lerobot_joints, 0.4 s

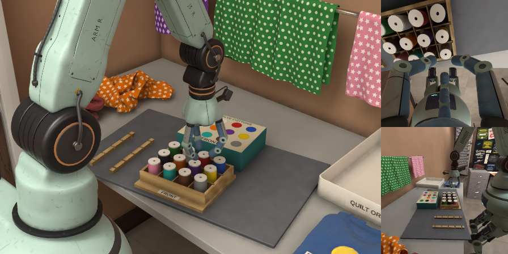R joints 3 14 131 1 27 117, 344 -21 928, 1 0 -100, -51 -86 0, 32, tips 0 -24 146, 20 12 147, -21 12 146. Torso joints 286. Base. Camera -447 -712 1603, 64 59 -50, 68 -74 0
{"j1.pos": 3.2, "j2.pos": 13.9, "j3.pos": 131.3, "j4.pos": 0.6, "j5.pos": 26.8, "j6.pos": 116.9, "grip.pos": 22, "thumb_x.pos": 0.0, "thumb_y.pos": -24.5, "thumb_z.pos": 146.2, "index_x.pos": 19.8, "index_y.pos": 11.5, "index_z.pos": 146.7, "middle_x.pos": -20.8, "middle_y.pos": 12.1, "middle_z.pos": 146.5, "t1.pos": 286.1, "forward.pos": 0.0, "left.pos": 0.0, "turn_left.pos": 0.0}

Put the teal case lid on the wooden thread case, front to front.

{"j1.pos": -2.3, "j2.pos": 18.2, "j3.pos": 116.7, "j4.pos": -0.8, "j5.pos": 37.3, "j6.pos": 123.5, "grip.pos": 11, "thumb_x.pos": 0.0, "thumb_y.pos": -16.9, "thumb_z.pos": 143.7, "index_x.pos": 8.8, "index_y.pos": 5.3, "index_z.pos": 142.6, "middle_x.pos": -10.5, "middle_y.pos": 5.8, "middle_z.pos": 142.6, "t1.pos": 286.1, "forward.pos": 0.1, "left.pos": 0.0, "turn_left.pos": 0.0}
